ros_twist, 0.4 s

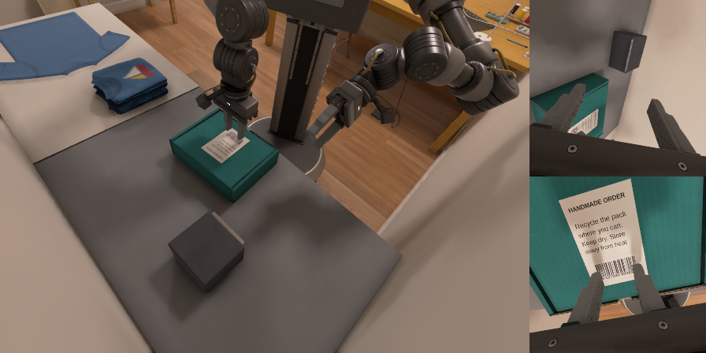R 563 -44 92, 1 0 -100, -34 -94 0, 37. L 592 170 196, 75 -39 -53, 47 -25 85, 77. Base. Camera 1035 168 625, -56 -13 -82, -36 93 10

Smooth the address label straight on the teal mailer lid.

right_twist: {linear: {x: -0.017, y: -0.039, z: 0.093}, angular: {x: 0.11, y: -0.03, z: 0.00}}
right_gripper: {position: 0.052}
left_twist: {linear: {x: 0.000, y: 0.000, z: 0.000}, angular: {x: 0.00, y: 0.00, z: 0.00}}
left_gripper: {position: 0.077}
cmd_vel: {linear: {x: 0.000, y: 0.000}, angular: {z: 0.000}}
